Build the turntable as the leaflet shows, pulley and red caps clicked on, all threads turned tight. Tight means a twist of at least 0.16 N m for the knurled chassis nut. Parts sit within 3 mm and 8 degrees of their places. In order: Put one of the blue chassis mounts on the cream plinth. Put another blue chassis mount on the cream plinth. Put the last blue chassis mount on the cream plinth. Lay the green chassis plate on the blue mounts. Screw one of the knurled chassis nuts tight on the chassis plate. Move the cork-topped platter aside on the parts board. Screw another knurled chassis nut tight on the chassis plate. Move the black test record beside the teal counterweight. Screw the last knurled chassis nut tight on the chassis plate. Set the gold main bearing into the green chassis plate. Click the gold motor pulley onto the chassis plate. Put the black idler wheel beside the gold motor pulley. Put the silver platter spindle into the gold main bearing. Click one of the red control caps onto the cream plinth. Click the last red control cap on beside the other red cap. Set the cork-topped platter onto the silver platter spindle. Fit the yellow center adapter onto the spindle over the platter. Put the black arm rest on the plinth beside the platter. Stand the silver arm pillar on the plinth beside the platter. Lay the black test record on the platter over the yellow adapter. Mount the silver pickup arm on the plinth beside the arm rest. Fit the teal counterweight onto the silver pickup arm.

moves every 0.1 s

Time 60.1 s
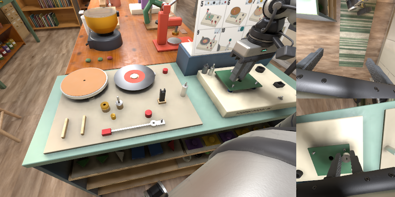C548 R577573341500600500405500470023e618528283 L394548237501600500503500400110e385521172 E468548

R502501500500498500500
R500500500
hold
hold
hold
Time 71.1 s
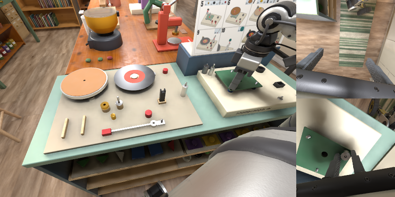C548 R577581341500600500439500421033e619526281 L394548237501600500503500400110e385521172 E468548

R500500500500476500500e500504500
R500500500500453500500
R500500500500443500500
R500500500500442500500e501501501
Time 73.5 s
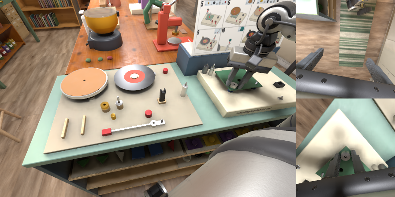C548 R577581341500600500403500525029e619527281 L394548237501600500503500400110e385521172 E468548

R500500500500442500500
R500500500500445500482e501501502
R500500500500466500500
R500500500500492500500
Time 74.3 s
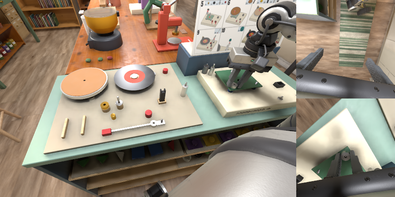C548 R577581341500600500405500531023e619527281 L394548237501600500503500400110e385521172 E468548

R500500500500558500500
R500500500500558500500e501501500
R500500500500558500500
R500500500500558500500
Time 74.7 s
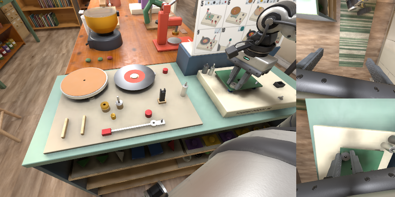C548 R577581341500600500463500593023e619527281 L394548237501600500503500400110e385521172 E468548

R500500500500559500500e501500500
R500500500500559500500
R501500500500558500500e501502501
R501500500500558500500
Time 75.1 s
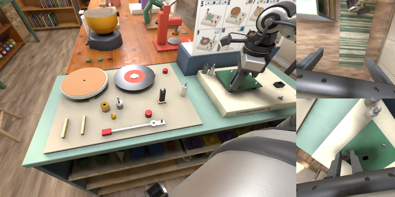C548 R577581341500600500549500587023e619527282 L394548237501600500503500400110e385521172 E468548

R500500500500558500500
R500500500500559500500e501500500
R500500500500559500500
R500500500500558500500
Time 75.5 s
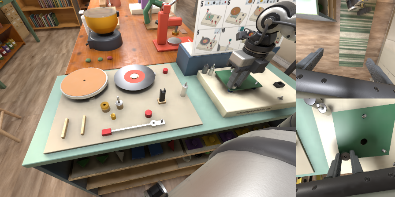C548 R577581341500600500599500517023e619527282 L394548237501600500503500400110e385521172 E468548

R500500500500558500500e501502500
R500500500500558500500
R500500500500558500500
R500500500500558500500e501500500
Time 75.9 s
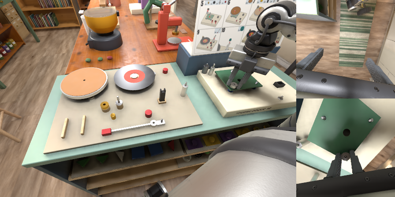C548 R577581341500600500576500435023e619527282 L394548237501600500503500400110e385521172 E468548

R500500500500558500500
R500500500500559500500
R500500500500559500500e501501500
R500500500500558500500
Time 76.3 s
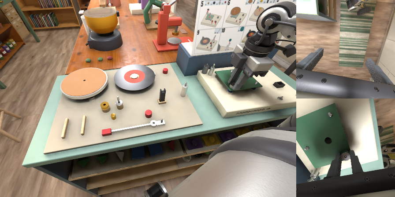C548 R577581341500600500497500400023e619527282 L394548237501600500503500400110e385521172 E468548

R500500500500558500500
R500500500500554500500e501501500
R500500500500534500500
R500500500500512500500
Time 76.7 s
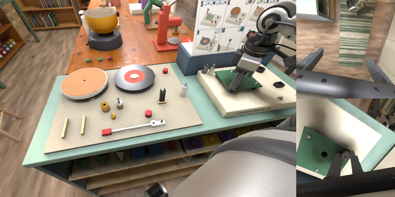C548 R577581341500600500439500421023e619527281 L394548237501600500503500400110e385521172 E468548

hold
hold
R500500500500500500510
R500500500500496500506
R500500500500476500500
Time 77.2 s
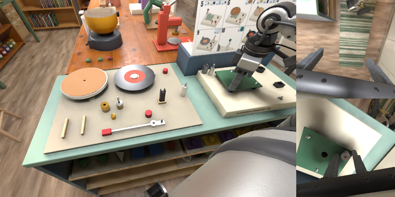C548 R577581341500600500440500420033e619527281 L394548237501600500503500400110e385521172 E468548

R500500500500453500500
R500500500500443500500e501502501
R500500500500442500500
R500500500500442500500
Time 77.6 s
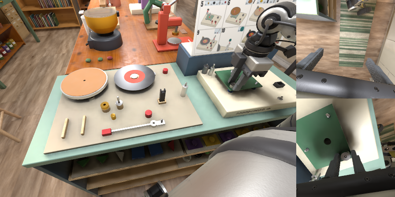C548 R577581341500600500514500401029e619527281 L394548237501600500503500400110e385521171 E468548

R500500500500442500500e501501500
R500500500500442500500
R500500500500442500500
R500500500500441500500e501501501
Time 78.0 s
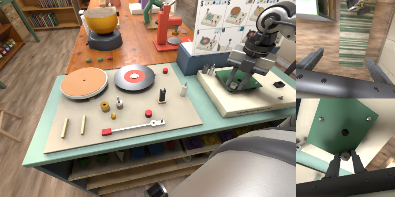C548 R577581341500600500586500448029e619527282 L394548237501600500503500400110e385521172 E468548

R500500500500441500500
R500500500500442500500
R500500500500442500500e501501500
R500500500500442501500
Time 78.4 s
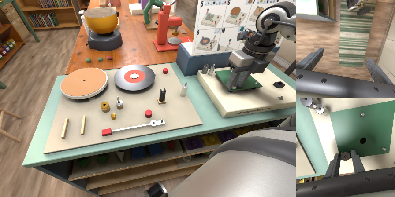C548 R577581341500600500594500534029e619527282 L394548237501600500503500400110e385521172 E468548

R500500500500442501500
R500500500500442500500e501501500
R500500500500442500500
R500500500500442500500
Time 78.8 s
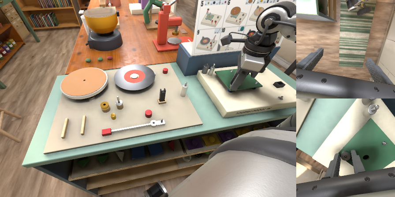C548 R577581341500600500533500594029e619527282 L394548237501600500503500400110e385521172 E468548

R500500500500442500500e501501500
R500500500500441500500
R500500500500441500500
R500500500500442500500e501502500
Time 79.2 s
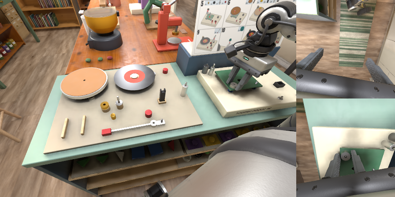C548 R577581341500600500448500585029e619527282 L394548237501600500503500400110e385521172 E468548

R500500500500442500500
R500500500500442500500
R500500500500442500500e501500500
R500500500500442500500
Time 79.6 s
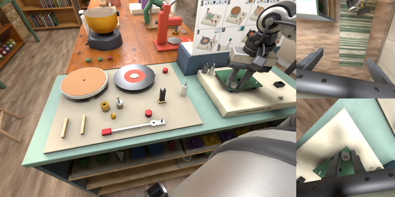C548 R577581341500600500401500514029e619527281 L394547237501600500503500400110e385521172 E468548

R500500500500446500482
R500500500500466500500
R500500500500492500500
R500500500500523500500e501503501
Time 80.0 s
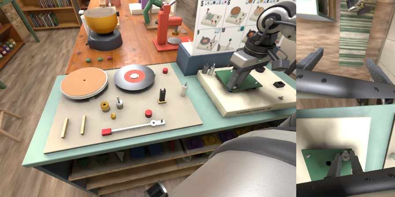C548 R577581341500600500407500464023e619527281 L394548237501600500503500400110e385521172 E468548

R500500500500547500500
R500500500500557500500
R500500500500558500500e501501501
R500500500500558500500
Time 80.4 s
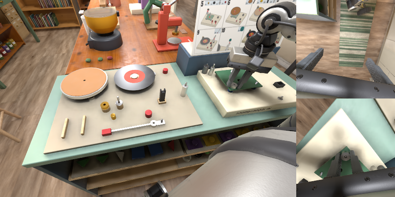C548 R577581341500600500409500541023e619527281 L394548237501600500503500400110e385521172 E468548

R500500500500559500500
R500500500500559500500e501501501
R500500500500559500500
R501500500500559500500
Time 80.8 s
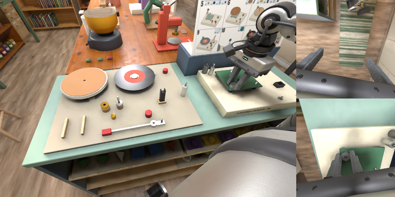C548 R577581341500600500475500597023e619527282 L394548237501600500503500400110e385521172 E468548

R501500500500558500500e501501501
R501500500500558500500
R500500500500559500500
R500500500500559500500e501501500
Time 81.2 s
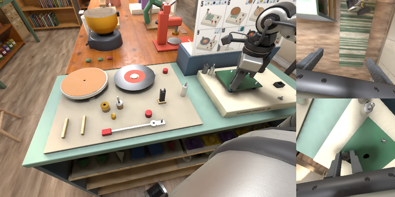C548 R577581341500600500559500581023e619527282 L394548237501600500503500400110e385521172 E468548

R500500500500558500500
R500500500500558500500
R500500500500559500500e501501500
R500500500500559500500
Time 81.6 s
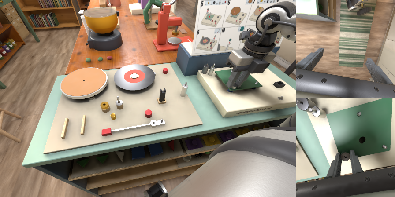C548 R577581341500600500600500505023e619527282 L394548237501600500503500400110e385521172 E468548

R500500500500559500500
R500500500500558500500e501501500
R500500500500558500500
R500500500500559500500
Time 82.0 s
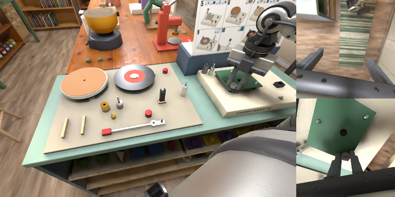C548 R577581341500600500567500426023e619527282 L394548237501600500503500400110e385521172 E468548

R500500500500559500500e501501501
R500500500500558500500
R500500500500554500500
R500500500500534500500
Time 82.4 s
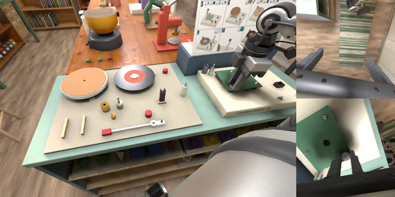C548 R577581341500600500487500401023e619527281 L394548237501600500503500400110e385521172 E468548

R500500500500512500500
hold
hold
R500500500500500500510
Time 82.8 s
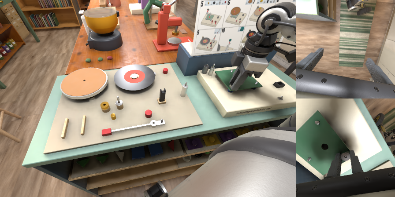C548 R577581341500600500476500403023e619527281 L394548237501600500503500400110e385521172 E468548

R500500500500497500507
R500500500500477500500e500503501
R500500500500455500500
R500500500500445500500
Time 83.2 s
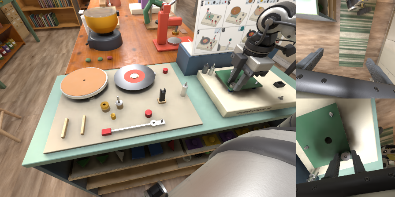C548 R577581341500600500521500402030e619527281 L394548237501600500503500400110e385521172 E468548

R500500500500444500500e501501501
R500500500500444500500
R500500500500444500500
R500500500500444500500e501501500
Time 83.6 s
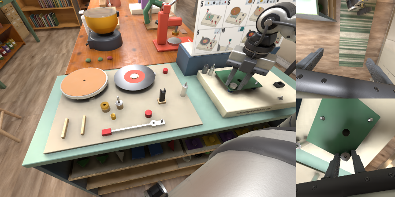C548 R577581341500600500587500451030e619527282 L394548237501600500503500400110e385521172 E468548

R500500500500444500500
R500500500500444500500
R500500500500444500500e501501500
R500500500500444500500
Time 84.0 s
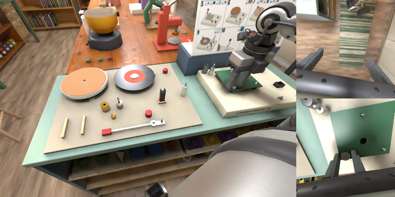C548 R577581341500600500594500534030e619527282 L394548237501600500503500400110e385521172 E468548

R500500500500444500500
R500500500500444500500e501501500
R500500500500444501500
R500500500500444501500
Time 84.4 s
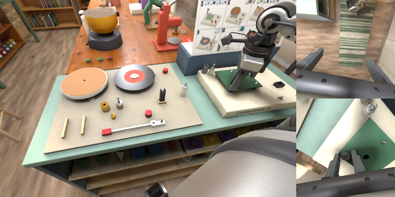C548 R577581341500600500536500593030e619527282 L394548237501600500503500400110e385521172 E468548

R500500500500444500500e501501501
R500500500500444500500
R500500500500444500500
R500500500500444500500e500500501
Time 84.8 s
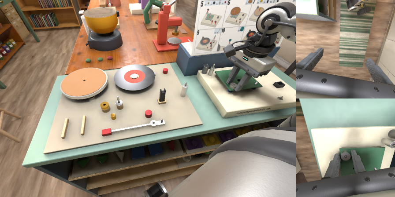C548 R577581341500600500454500589030e619527281 L394548237501600500503500400110e385521172 E468548

R500500500500444500500
R500500500500444500500e501502501
R500500500500448500482
R500500500500468500500
